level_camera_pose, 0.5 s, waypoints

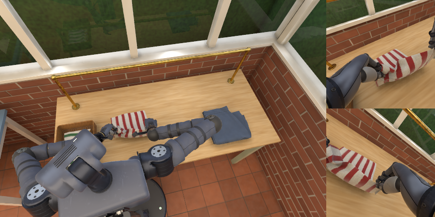R -68 1114 484, -10 99 8, -13 -9 99, 0, tips 15 39 125, 21 51 126, 4 49 126, -12 47 122, -27 49 109. L -270 1147 464, 42 90 10, 5 9 -100, 0, tips 15 -43 126, 26 -50 126, 4 -49 126, -13 -47 122, -28 -49 109. Base. Camera 1273, 3 87 50, 100 -3 0
R483779371490599508487491599000t500500500i500500500m500500500r500500500l500500500 L433787366542590510505509400000t500500500i500500500m500500500r500500500l500500500 B500500500

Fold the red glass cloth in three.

R486797357492599491489508599000t503526489i499483493m501494496r500501500l500501500 L435800355541591490492493401000t502473488i494514494m501510495r500499500
